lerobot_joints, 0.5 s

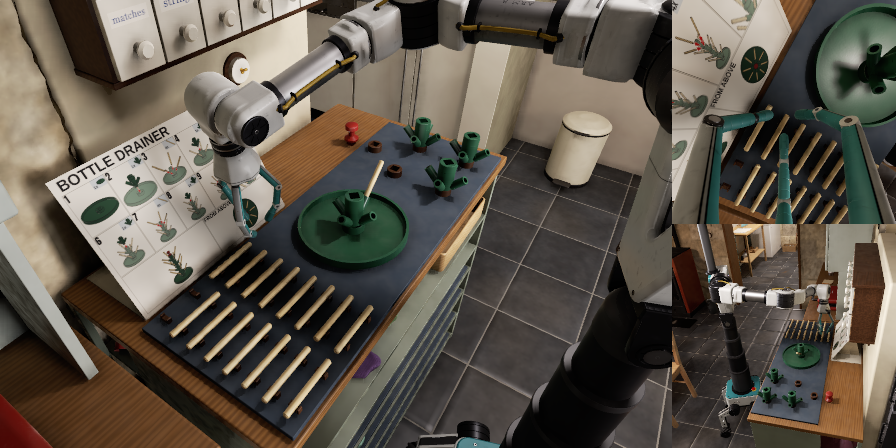R joints 88 26 -104 81 86 -85 -102, 653 -166 109, -3 -18 -98, -93 36 -4, 38, tips 0 -26 199, 22 13 200, -22 13 200. Torso joints 492. Camera 333 480 723, 17 -73 -66, -97 -23 0
{"j1.pos": 88.1, "j2.pos": 25.5, "j3.pos": -103.7, "j4.pos": 81.0, "j5.pos": 85.8, "j6.pos": -84.9, "j7.pos": -102.4, "grip.pos": 22, "thumb_x.pos": 0.0, "thumb_y.pos": -25.5, "thumb_z.pos": 199.2, "index_x.pos": 22.1, "index_y.pos": 12.7, "index_z.pos": 199.5, "middle_x.pos": -22.2, "middle_y.pos": 12.8, "middle_z.pos": 199.9, "t1.pos": 492.1}

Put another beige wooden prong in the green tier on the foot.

{"j1.pos": 83.1, "j2.pos": 21.0, "j3.pos": -100.7, "j4.pos": 67.4, "j5.pos": 88.7, "j6.pos": -75.0, "j7.pos": -111.5, "grip.pos": 22, "thumb_x.pos": 0.0, "thumb_y.pos": -25.6, "thumb_z.pos": 199.1, "index_x.pos": 22.0, "index_y.pos": 12.6, "index_z.pos": 199.5, "middle_x.pos": -22.2, "middle_y.pos": 12.7, "middle_z.pos": 200.0, "t1.pos": 490.2}
